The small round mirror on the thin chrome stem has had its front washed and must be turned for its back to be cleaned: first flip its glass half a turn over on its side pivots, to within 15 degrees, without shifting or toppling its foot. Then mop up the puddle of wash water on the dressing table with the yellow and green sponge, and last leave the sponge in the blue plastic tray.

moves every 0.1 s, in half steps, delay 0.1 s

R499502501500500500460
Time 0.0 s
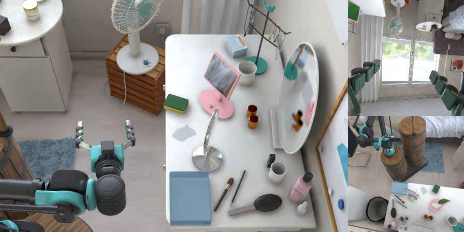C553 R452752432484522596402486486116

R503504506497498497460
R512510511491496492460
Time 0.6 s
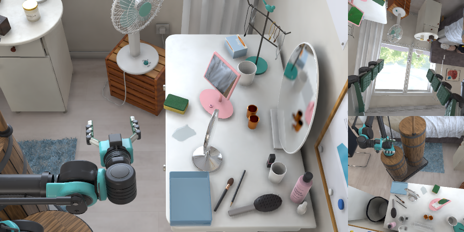C553 R459757437481538590402497481092

R541528530472488477460
R542528528474488476460
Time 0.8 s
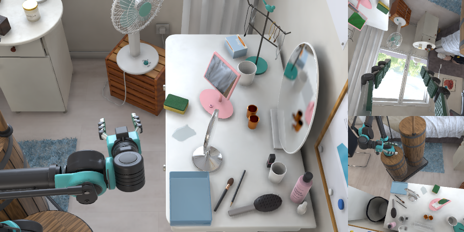C553 R463760440480549585403503476062

R542526528474488476460
R541526527474488476460
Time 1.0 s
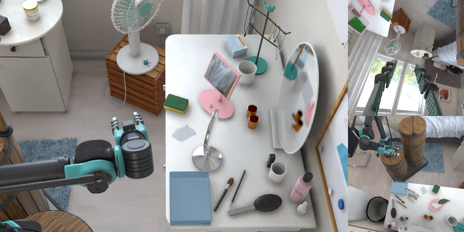C553 R468762442481558579405509471033

R542526528474490476467
R542526528472490474500
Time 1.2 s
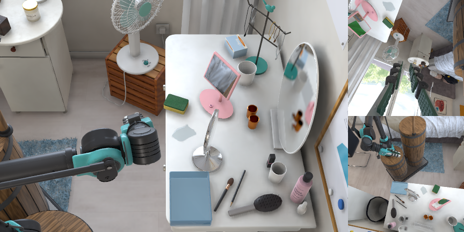C553 R473765445484567572407514466004

R542526528471488476500
R541528527472488477500
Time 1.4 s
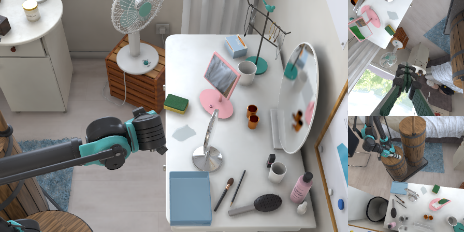C553 R478768448487576563410518459000

R541526527474488476500
R542526528474488476500
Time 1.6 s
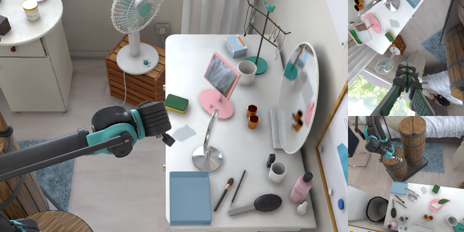C553 R483771451491583555414522453000

R542526528474490476500
R543526527474490476500
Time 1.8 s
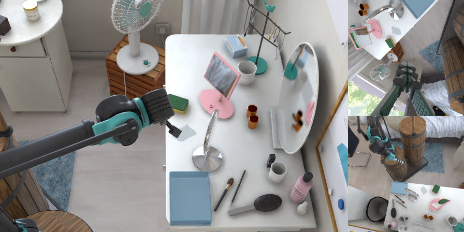C553 R488774454496589546418524447000

R542524525474488476500
R541524527474488476500
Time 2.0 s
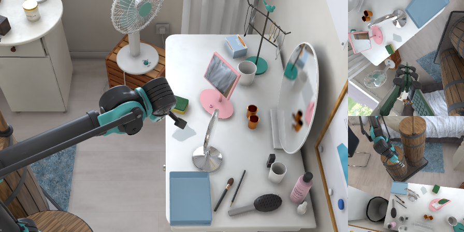C553 R493776457502593537423525441000

R541524527474488476500
R541524527474488476500
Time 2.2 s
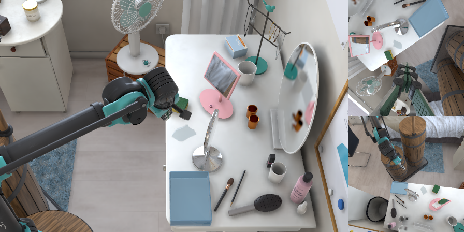C553 R497779460509596528428526435000

R543524527474488476500
R542524528472488474500
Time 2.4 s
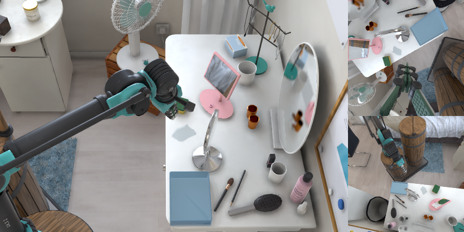C553 R502781463517597519434525430000

R541526527472488474500
R541524527474488476500
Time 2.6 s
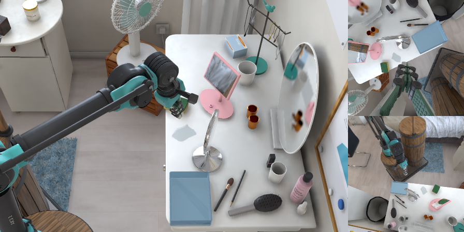C553 R507784466525596510439523424000

R542524525472488477500
R542522525472488477500
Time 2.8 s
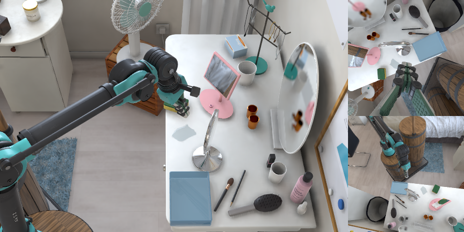C553 R512787468533594501445520419000

R541522527474488476500
R541522527474488476500
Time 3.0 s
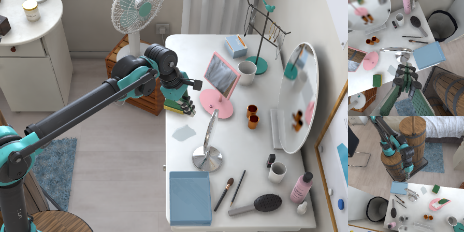C553 R517789471541591494450517415000

R542524528474488476500
R542524528474488476500
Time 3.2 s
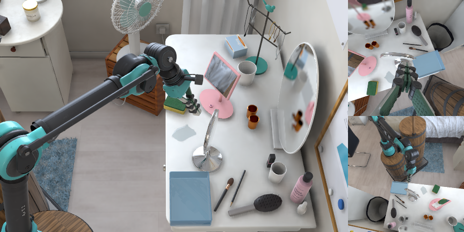C553 R522792474550586487456512411000

R541522527474488476500
R536520525475488477500
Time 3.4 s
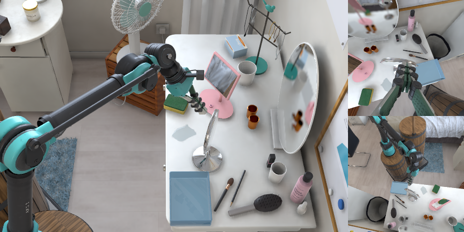C553 R527794477558579481460507408000

R529516522481490482500
R519510515487494488500
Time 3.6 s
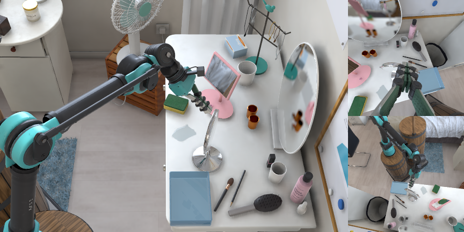C553 R530796479564574477464502407000

R510506507493496493500
R503502503497498497500
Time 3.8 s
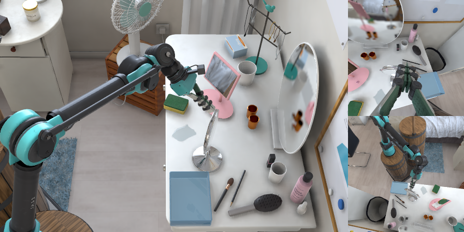C553 R532797480566571476466500406000

R497500500
hold
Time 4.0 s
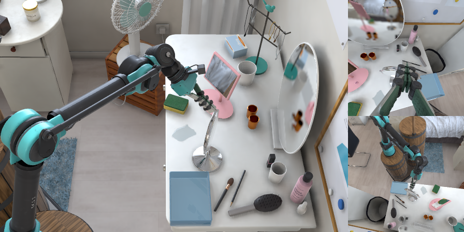C553 R532797480566571476466500406000

hold
hold
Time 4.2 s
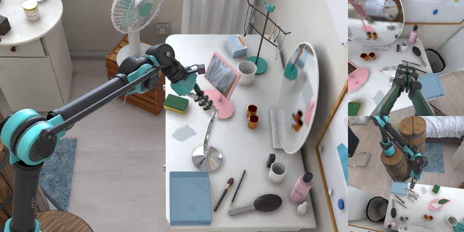C553 R532797480566571476466500406000

hold
R494502500
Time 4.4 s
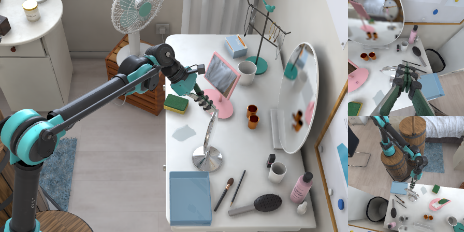C553 R532797480566571476466500406000

hold
hold
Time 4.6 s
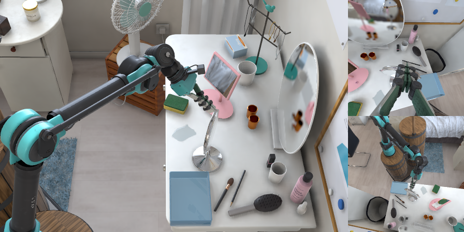C553 R532797480566571476466500406000

R499502499
R508514497
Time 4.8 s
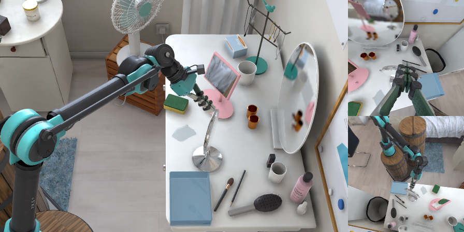C553 R532797480566571476466500406000

R520530496
R531540493500498500500
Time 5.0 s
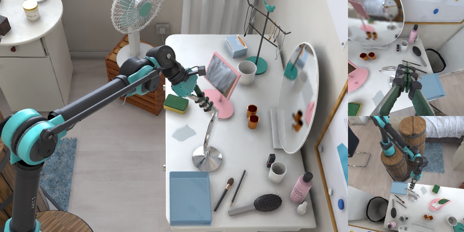C553 R534800480566571476466500406000

R535544492
R534542490
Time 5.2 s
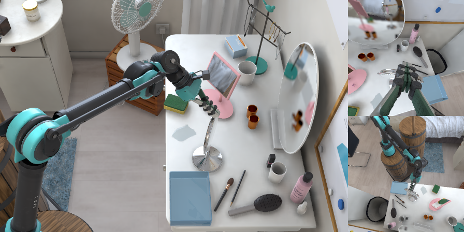C553 R538805479566571477467500406000

R528536490
R510524495
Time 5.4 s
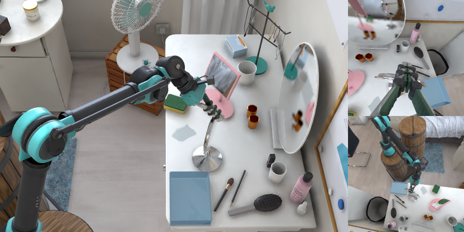C553 R542809478566571477467500406000

R489512503
R473502508499500499500
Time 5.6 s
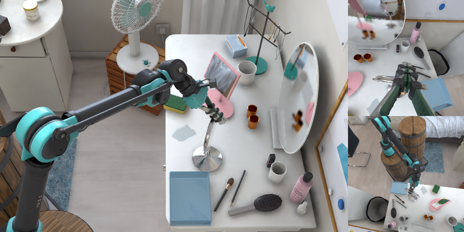C553 R541810478566571477467500406000

R465498511
R460500514500500497500
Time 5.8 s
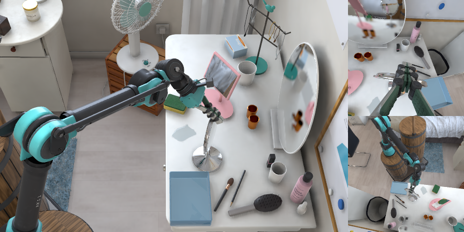C553 R538810479567570476467500406000

R457504514500500497500
R455510516500500497500
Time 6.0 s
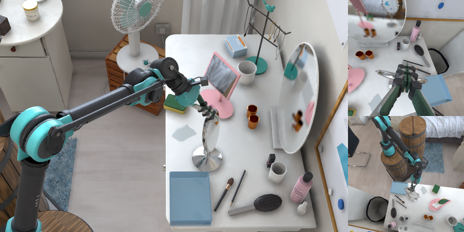C553 R534811481568570476467500406000

R455516516498500496500
R454524515
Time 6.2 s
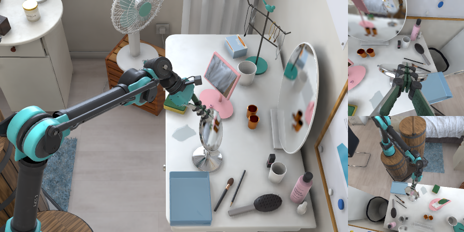C553 R529812482569569476467500406000

R457530514500500497500
R461536513498500496500
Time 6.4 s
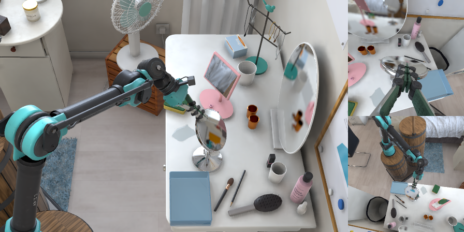C553 R525815484570568476467500406000

R465540511
R473546508497500497500
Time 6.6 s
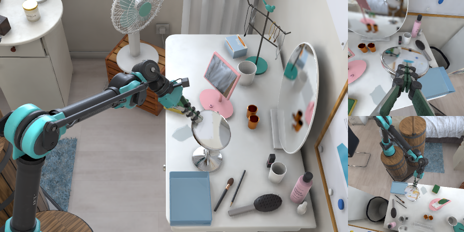C553 R521820485571566475467500406000

R482550505498500496500
R492552503
